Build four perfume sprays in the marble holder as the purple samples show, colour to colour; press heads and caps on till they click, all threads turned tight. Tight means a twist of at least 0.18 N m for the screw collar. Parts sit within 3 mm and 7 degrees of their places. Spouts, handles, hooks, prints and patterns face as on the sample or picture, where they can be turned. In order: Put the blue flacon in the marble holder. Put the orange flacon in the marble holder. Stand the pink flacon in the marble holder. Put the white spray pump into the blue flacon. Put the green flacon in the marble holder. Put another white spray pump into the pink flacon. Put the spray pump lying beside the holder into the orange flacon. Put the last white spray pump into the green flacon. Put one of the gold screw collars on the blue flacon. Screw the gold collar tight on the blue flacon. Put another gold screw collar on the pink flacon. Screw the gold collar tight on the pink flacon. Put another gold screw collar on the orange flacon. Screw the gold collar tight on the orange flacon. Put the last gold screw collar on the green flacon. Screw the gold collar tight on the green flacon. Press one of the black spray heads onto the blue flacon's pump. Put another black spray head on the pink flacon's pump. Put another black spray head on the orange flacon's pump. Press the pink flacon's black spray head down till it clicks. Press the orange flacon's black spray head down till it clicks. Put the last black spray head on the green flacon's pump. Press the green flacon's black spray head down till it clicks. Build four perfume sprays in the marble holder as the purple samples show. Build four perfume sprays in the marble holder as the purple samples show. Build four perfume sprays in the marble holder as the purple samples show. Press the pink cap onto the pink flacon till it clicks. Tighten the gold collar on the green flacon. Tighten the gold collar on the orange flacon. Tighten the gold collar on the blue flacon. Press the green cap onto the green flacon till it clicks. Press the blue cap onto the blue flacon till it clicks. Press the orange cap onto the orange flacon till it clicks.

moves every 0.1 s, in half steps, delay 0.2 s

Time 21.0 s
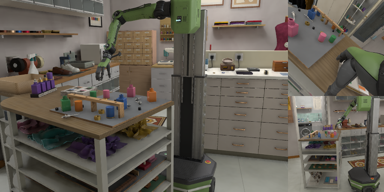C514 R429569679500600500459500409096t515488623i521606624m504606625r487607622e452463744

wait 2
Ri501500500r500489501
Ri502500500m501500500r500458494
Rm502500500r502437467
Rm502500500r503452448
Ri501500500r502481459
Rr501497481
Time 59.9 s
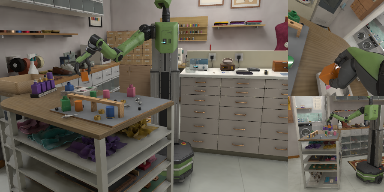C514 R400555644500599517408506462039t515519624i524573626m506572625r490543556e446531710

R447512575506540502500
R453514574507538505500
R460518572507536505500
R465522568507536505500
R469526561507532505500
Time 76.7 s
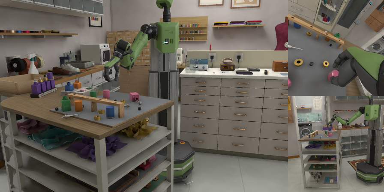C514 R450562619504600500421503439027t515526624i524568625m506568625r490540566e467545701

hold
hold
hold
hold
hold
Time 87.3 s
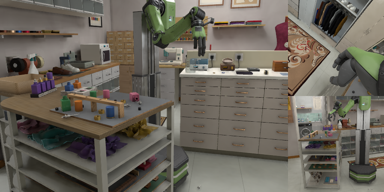C514 R573521570502600503487503401027t515526624i524568625m506568625r490540566e526504639

R486510495503506502500t500494500i500506500m500506500
R470522491508512506500t500485500i500515500m500515500
R449536486513520509500t500483500i500516500m500516500
R435544484515524510500
R423548485515528513500
R419550490517530514500
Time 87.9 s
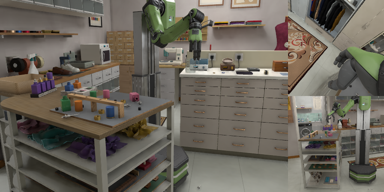C514 R565526568498600509477509403057t515511624i524583625m506583625r490540566e524503638

R414548494517532514500
R412548500519532515500
R411546506517530517500
R413546510516530516500
R411544516516530516500
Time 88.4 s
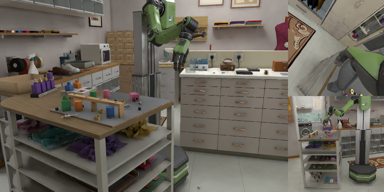C514 R544539566491596526450518415062t515508624i524585625m506585625r490540566e519501635

R410544520517528517500
R410544527516528519500
R409544532516528519500
R412544539518528520500
R416542544518528520500
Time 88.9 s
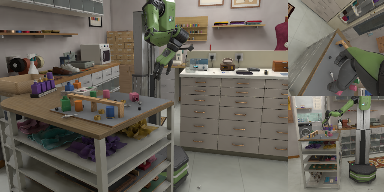C514 R521550572485589543428520434062t515508624i524585625m506585625r490540566e513500634

R418542550518526520500
R419544556520526521500
R422544563520524521500
R430542566517522521500
R439540563512518521500
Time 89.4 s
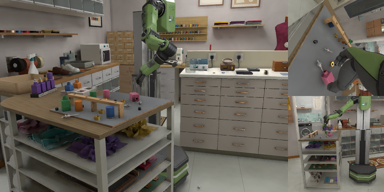C514 R500561584483578560411515456062t515508624i524585625m506585625r490540566e509501635

R450538558509514519500
R463536550506508516500
R473532542502502514500
R480526532499500512500
R484520523499500509500
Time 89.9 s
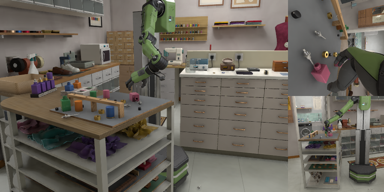C514 R486571599479569569405503469062t515508624i524585625m506585625r490540566e505505639

R491510513
R499504504
hold
hold
hold
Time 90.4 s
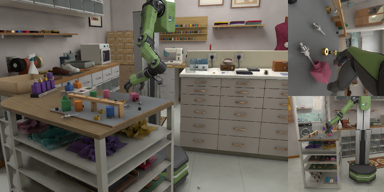C514 R484574603476568569405498469062t515508624i524585625m506585625r490540566e502509643

hold
R502510497493496500500
R503522495486494500500
R505532493482494497500
R505534493483496496500
R505532493489496495500
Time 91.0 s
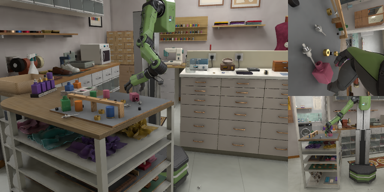C514 R484576602475571565406497467062t515508624i524585625m506585625r490540566e501510644

R503528495495498494500
R501522498
R501518498498500496500
R500510500
R500504500
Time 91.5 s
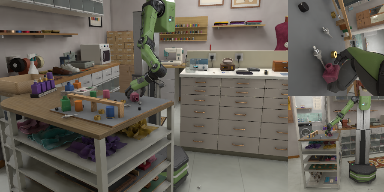C514 R485584601476577559406498465062t515508624i524585625m506585625r490540566e502511645

hold
hold
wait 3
R502498501
hold
hold
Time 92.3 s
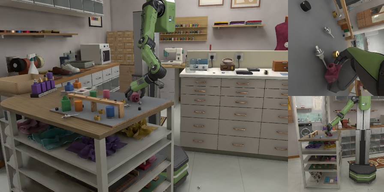C514 R485585601477578558406498465062t515508624i524585625m506585625r490540566e503511645

hold
Rt500510500i500491500m500492500
R500500500t500514500i500487500m500488500
Rt500513500i500488500m500488500
Rt500506500m500493500
Rt500502499i500501500m500501499r500500499
Rt501509498i499498499m500499498r500500497
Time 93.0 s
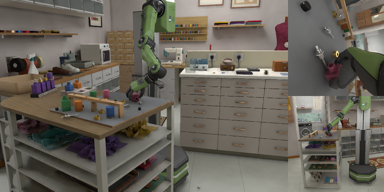C514 R485585601477578558406498465041t515518625i524574625m506575625r490540566e503512645

Rt501516497i499495499m500496498
Rt501514498i499493499m500494499r500500497
Rt501515497i499490498m500491498r500500497
Rr500500497
Rr500500497
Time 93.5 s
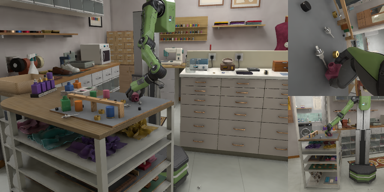C514 R485585601477578558406498465040t516521624i524575625m506575625r490540563e503512645

Rt500516497i499490499r500501497
hold
R500492500500502503500
R500478500502504504500r500501498
R501460498505506506500
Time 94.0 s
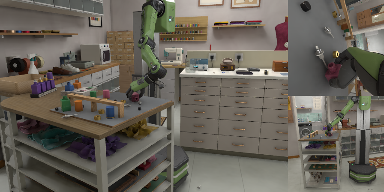C514 R485585601477578558406498465039t515520624i523574625m506574625r490541558e503511645

R500444497507510507500
R498438496513514506500r500501499
R498444496516518501500
R498456499517520497500
R497466500515520496500
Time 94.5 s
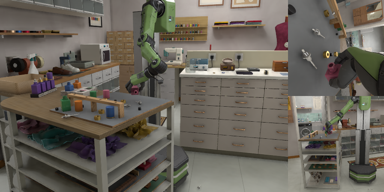C514 R485574600478573565404496472039t515520624i523574625m506574625r490542556e502509642

R498476503511514495500
R499488504507506497500
hold
hold
hold
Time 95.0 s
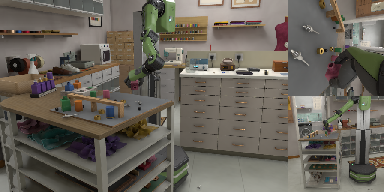C514 R485567601489566574401501484039t515520624i523574625m506574625r490543556e507501635

B500500503
B500500509
B500500514
B499500511
B494500505
B483500502
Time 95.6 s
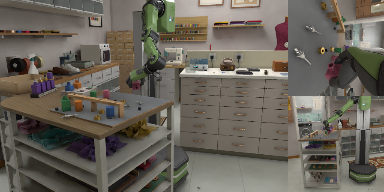C514 R487567600487566574402501482039t515520624i523574625m506574625r490543556e510501635

R496498502 B469500504
B455500506
B445500508
B438500509
Rt502517497m499492499 B434499510
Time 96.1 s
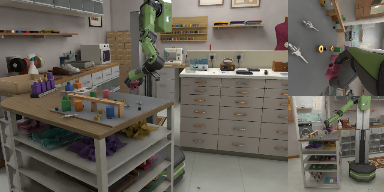C514 R482568605485566574402501480039t515520624i523574625m506574625r490543556e503501641

B433500508
B437500508
B444500508
B452500508
B464500507
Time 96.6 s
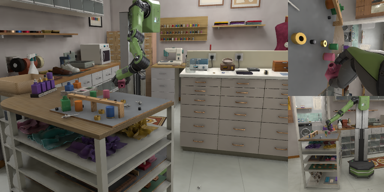C514 R461568621483566573403500477039t516520624i523574625m506574626r490543556e479500659

B478500505
hold
hold
hold
Rt500517497i500491498m500493498
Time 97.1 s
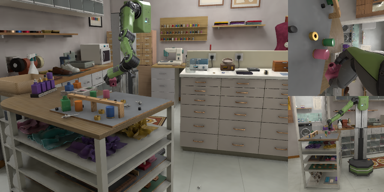C514 R449568630482566573403501475039t516520624i523574625m506574626r490543556e468500668

hold
hold
hold
hold
R489494516504494498500
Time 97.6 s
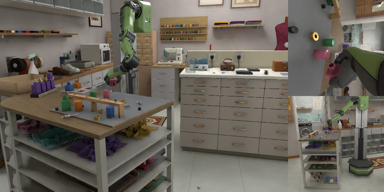C514 R450568630482566573403501475039t515519625i524573625m506574626r490543556e468500668

R480494518508488496500
R469496520515482493500
R463496521520476492500
R458498522523472492500
R458498522525470493500
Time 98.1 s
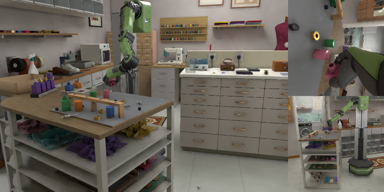C514 R447568630478563575405505469039t515519625i524573625m506574626r490543556e466501669

R458496525525470493500
R458496525526470494500
R457496526527472492500
R458494525529472493500
R460494526528472495500
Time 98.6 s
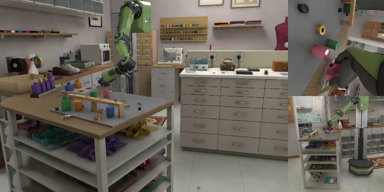C514 R437568632462547579417519448039t515520625i524573625m506574626r490543556e459505672

R462494527528472495500
R462494527529472496500
R460494526529472496500
R460492526529474496500
R461492524529474496500
